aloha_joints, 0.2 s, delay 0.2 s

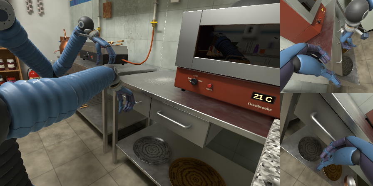R joints 77 -6 -93 87 -137 61 -134, 559 421 622, 0 0 -100, 56 83 0, 18, tips 15 25 144, 23 60 142, 5 56 141, -10 61 137. L joints -9 42 51 143 65 -98 9, 390 546 841, 6 -1 -100, -100 4 -6, 62, tips 15 -3 143, 23 -80 142, 6 -80 142, -10 -81 137. Torso joints 225. Camera 775 -247 977, -18 92 -34, 97 21 7
[-0.151, 0.730, 0.895, 2.491, 1.134, -1.718, 0.160, 0.54, 0.015, -0.003, 0.143, 0.023, -0.080, 0.142, 0.006, -0.080, 0.142, -0.010, -0.081, 0.137, 1.352, -0.112, -1.627, 1.524, -2.397, 1.058, -2.335, 0.16, 0.015, 0.025, 0.144, 0.023, 0.060, 0.142, 0.005, 0.056, 0.141, -0.010, 0.061, 0.137, 0.225]

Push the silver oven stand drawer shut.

[-0.152, 0.729, 0.893, 2.485, 1.132, -1.715, 0.156, 0.53, 0.015, -0.003, 0.143, 0.023, -0.080, 0.142, 0.006, -0.080, 0.142, -0.010, -0.081, 0.137, 1.355, -0.135, -1.627, 1.482, -2.389, 1.043, -2.347, 0.19, 0.015, 0.023, 0.144, 0.023, 0.060, 0.142, 0.006, 0.064, 0.143, -0.010, 0.061, 0.138, 0.225]
